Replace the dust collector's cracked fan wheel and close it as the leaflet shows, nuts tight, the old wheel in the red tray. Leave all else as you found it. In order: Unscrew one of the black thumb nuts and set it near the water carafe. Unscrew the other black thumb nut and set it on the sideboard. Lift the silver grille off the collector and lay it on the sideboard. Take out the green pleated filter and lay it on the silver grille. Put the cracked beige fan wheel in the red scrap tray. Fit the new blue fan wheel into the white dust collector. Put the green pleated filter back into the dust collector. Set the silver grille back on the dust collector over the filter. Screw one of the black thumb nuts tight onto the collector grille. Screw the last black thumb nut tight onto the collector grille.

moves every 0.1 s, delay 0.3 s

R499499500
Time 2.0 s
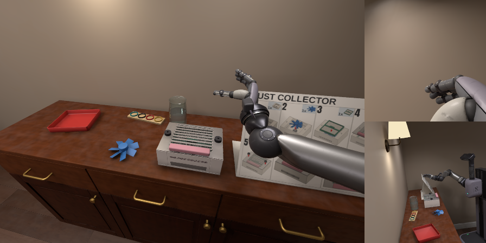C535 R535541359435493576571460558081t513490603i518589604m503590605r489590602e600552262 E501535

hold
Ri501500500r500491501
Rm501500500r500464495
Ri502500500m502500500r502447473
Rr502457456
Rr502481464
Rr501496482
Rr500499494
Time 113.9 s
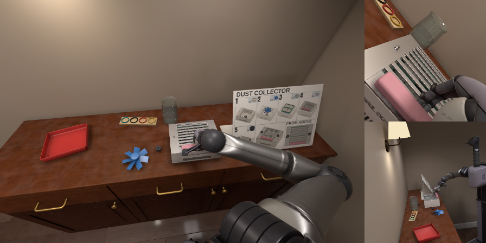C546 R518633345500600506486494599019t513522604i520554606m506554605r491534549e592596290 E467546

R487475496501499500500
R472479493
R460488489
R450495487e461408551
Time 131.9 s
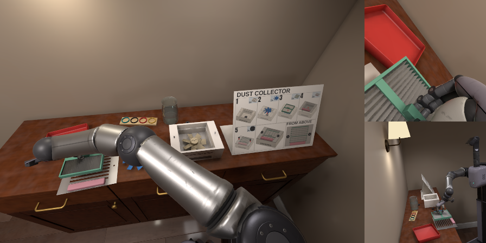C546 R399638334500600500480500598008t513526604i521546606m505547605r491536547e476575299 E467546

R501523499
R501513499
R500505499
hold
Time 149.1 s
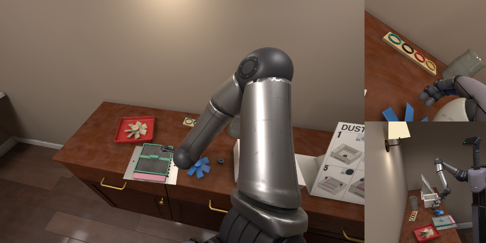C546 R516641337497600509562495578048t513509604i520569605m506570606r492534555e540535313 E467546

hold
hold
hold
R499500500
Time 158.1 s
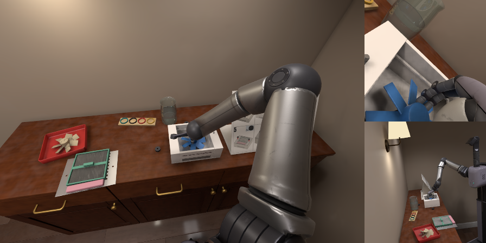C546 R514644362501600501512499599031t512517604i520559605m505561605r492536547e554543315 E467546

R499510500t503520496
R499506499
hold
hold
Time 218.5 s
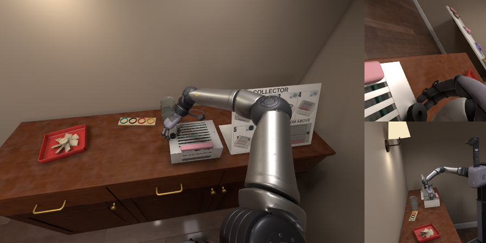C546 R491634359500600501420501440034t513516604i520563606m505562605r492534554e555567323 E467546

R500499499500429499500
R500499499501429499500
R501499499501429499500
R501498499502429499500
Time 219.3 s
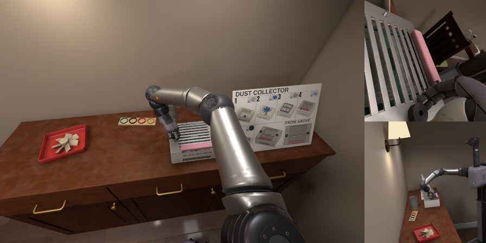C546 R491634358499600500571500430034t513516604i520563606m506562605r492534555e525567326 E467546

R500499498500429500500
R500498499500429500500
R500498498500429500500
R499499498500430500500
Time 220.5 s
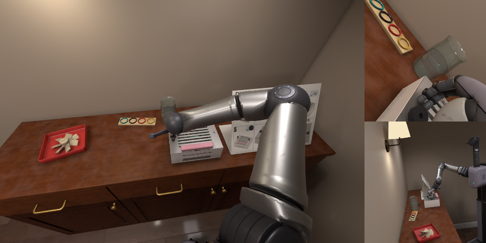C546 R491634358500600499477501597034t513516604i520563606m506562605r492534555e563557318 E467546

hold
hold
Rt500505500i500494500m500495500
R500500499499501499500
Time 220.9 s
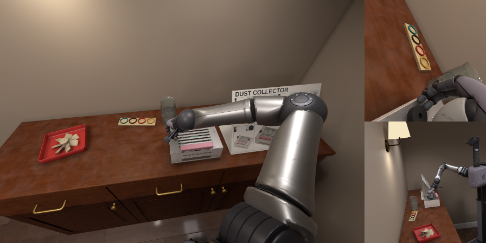C546 R491634358500600501446499584034t513516604i520563606m506562605r492534555e569559315 E467546

Rt500505500i500494500m500495500
Rt500504500i500494500m500495500
R499499499500501500500t500504500i500494500m500495500
Rt500499500i500498500m500497500
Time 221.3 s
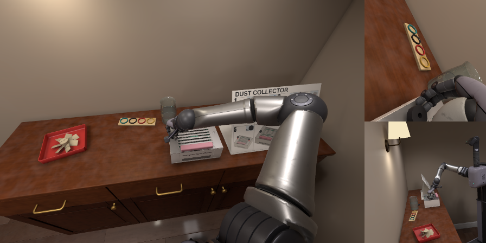C546 R491634358500600500447500585026t513520604i520558606m506558605r492534555e569559315 E467546

R499499499500501500500t500506498i499496498m500497498
R499500499500505500500t501514496i499494497m499495497r500500498
R500500499500524500500t502519495i499491497m499493497
R500499499500545499500t502517495r500500498e472492513
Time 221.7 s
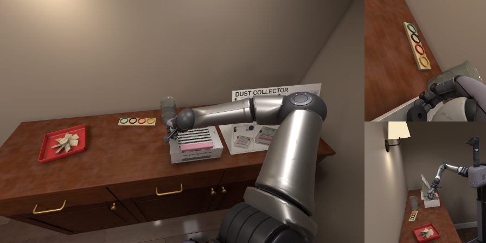C546 R491634358500600500448500585022t512520605i520555606m506555606r492534555e568559315 E467546

R499499499500562499500i498491498m500493498r500500498
R498499500501569500500r500500498
R499499500501572500500i498490497r500500498
R499499500501572500500
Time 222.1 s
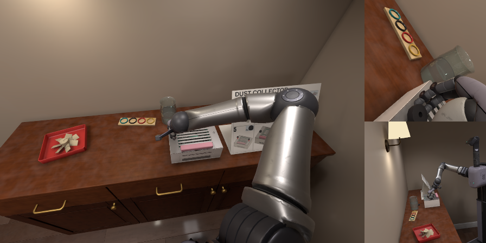C546 R491634358500600499478501598019t512523604i521554605m505554605r492534553e564558317 E467546

R499499499501572499500t505517495i498492497r500500498
R498499499500572499500
R498499499500572500500
R498499499500572500500r500501498
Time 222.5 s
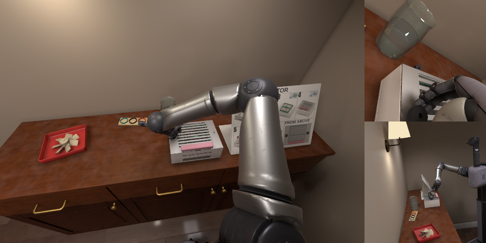C546 R491634359500600500560501580019t510522604i521553605m505553605r492534551e545554323 E467546

R499499500500572500500
R498499500500572500500
R498499500500572500500
R499499500501572500500t504515496i499490497m500493497r500501499
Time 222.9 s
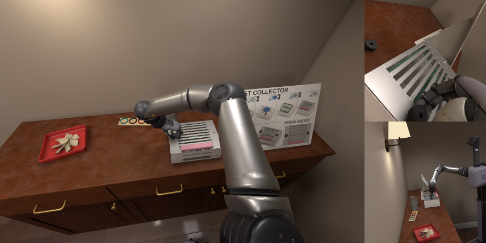C546 R491634358500600500600500506019t511523604i520554605m505554605r492535548e529559325 E467546

R499499500501573500500
R499499500501573501500
R499499500501573501500
R500499501500572501500
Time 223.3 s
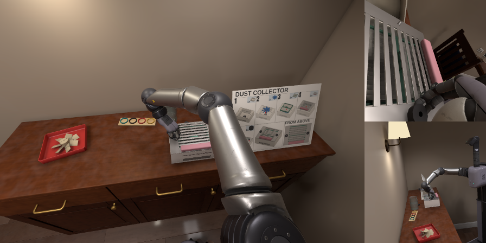C546 R491634358501600500561499421019t512523604i520555605m505554605r492536547e524568327 E467546

R500499500500572500500
R500499500500573500500
R500499500501573500500
R500499500501573501500
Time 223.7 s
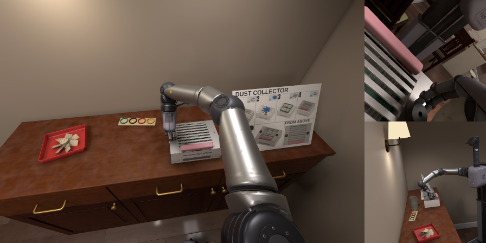C546 R491634358501600500490500401019t513523604i521555605m505554605r492536547e532569327 E467546

R500499500501573501500e563495477
R500499500501572501500
R500499499501565502500
R499499499501557502500
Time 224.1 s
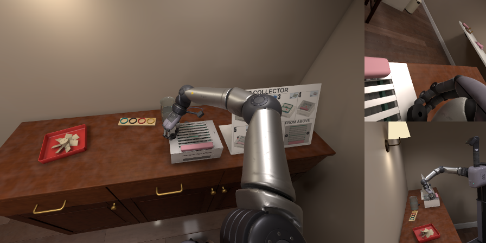C546 R491634358502600500412502453019t513523604i521555605m505554605r492536547e558566322 E467546

R499499499501549502500
R499498499501534502500
hold
R499499499500506501500t503513496i498491497m500495498
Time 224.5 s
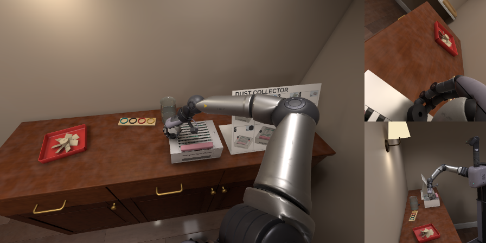C546 R491634359501600499403501524019t513523604i521554605m505554605r492536547e569561315 E467546

Rt503512497i498492498m500496499
Rt503511497
Rt502509498i499494499m500497499
R499499499500499500500t501503499i500498499m500499499
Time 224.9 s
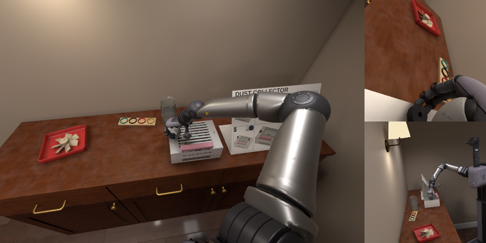C546 R491634358500600500408500539019t512522604i520554605m505554605r492536547e569558314 E467546

R499499499500498499500t500499500i500501500m500500499
R499499499500495499500t500498500i500502500m500502500
R499499499500490500500t500497500i500503500m500503500
R500499499500478500500t500497500i500504500m500504500
R500499499500464500500t500495500i500506500m500507500r500499503
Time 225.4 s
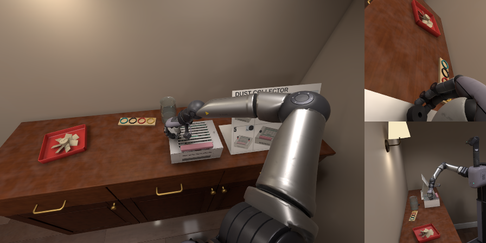C546 R491634358500600500407500537022t512521604i520556606m505554605r492536547e569558315 E467546

R500500500500453500500t500497500r500499504
R499500500500443500500r500499504
R498499499500435501500r500499505
R498499499500430501500r500499504
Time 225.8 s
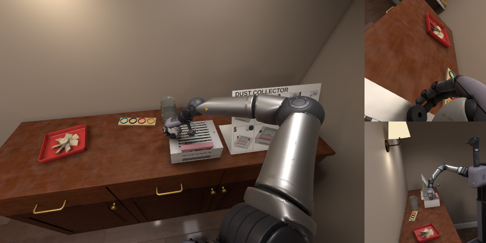C546 R491634358501600500400501509032t512516604i520561606m505560605r492535548e567564317 E467546

R498499498499428501500r500499503
R499499498499428501500r500500502
R499499498500429500500r500500501
R500499499500429500500
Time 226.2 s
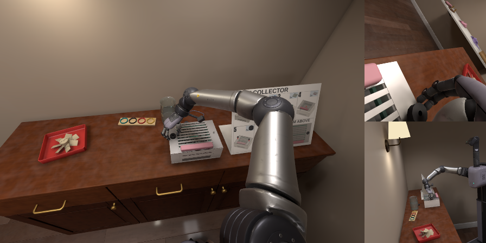C546 R491634359501600500422501437035t512516604i520562606m505563605r492534554e551568324 E467546

R500499499501429499500
R500499499501429499500
R501498499501429499500
R501498499501428499500
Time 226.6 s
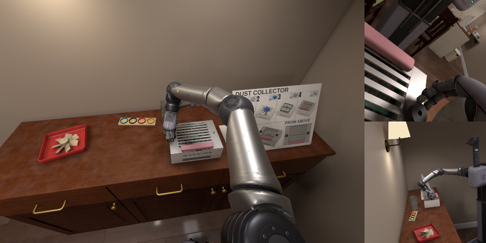C546 R491634358499600500487500401035t512516604i520562606m505563605r492534555e535570327 E467546

R501498500501428499500
R500498500501429499500
R500498500501429499500
R500499499500429500500
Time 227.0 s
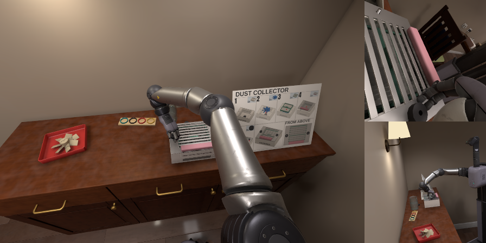C546 R491634358499600499566500425035t512516604i520562606m505563605r492534555e525568327 E467546

R500499498500429500500
R500499498500430500500
R500499498500430500500
R499499498500430500500
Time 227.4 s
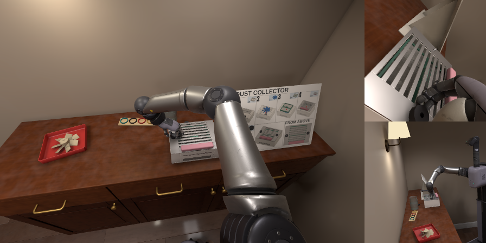C546 R491634359500600500599500513035t512516604i520562606m505563605r492534555e530559325 E467546

R499499498500429500500
R499499498500429500500e560504486
R500499498500429500500
R500499498500430500500
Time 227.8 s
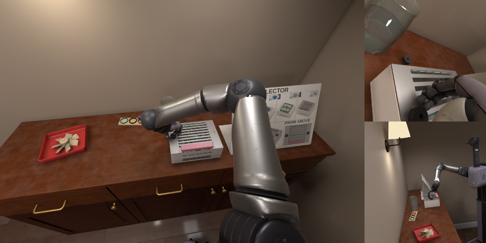C546 R491634359500600500564500577035t512516604i520562606m505563605r492534555e541555324 E467546

R500499499500435500500
R499498500501456501500
R499498501501478501500
hold
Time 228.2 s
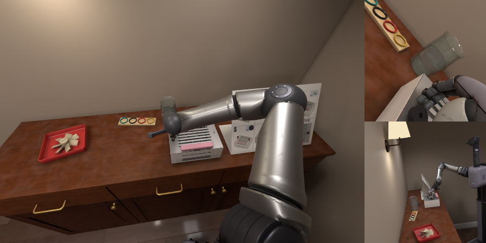C546 R491634358501600499483501599035t512516604i520562606m505563605r492534555e561557318 E467546

hold
hold
Rt501505500i500494500m500496500
hold
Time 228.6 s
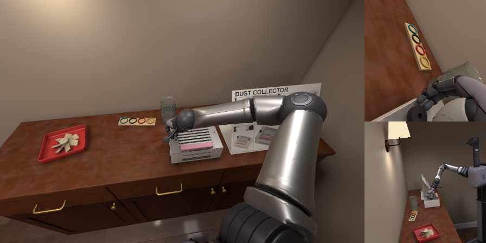C546 R491634358500600500446500584035t512516604i520562606m505563605r492534555e568559315 E467546

R500500499500501500500i500494500m500496500
Rt500504500i500494500m500496500
R499500499500501500500i500494500m500496500
R499500499500501500500t500501500i500498499m500496500
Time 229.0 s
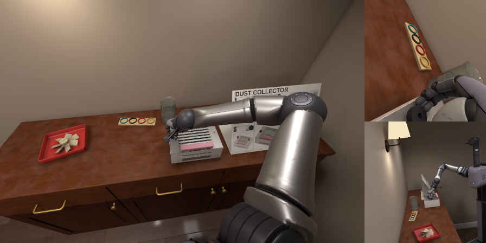C546 R491634358500600500447500585027t513519604i520557606m505559605r492534555e568559315 E467546

Rt500499500i499499499m500495500
R500500499500505500500t500503500i499496499m500499500
R500500499500524499500t501510498i499492499m500498499r500500499e488498507
R500500499499546499500t501514497i499491498m500496498r500500497
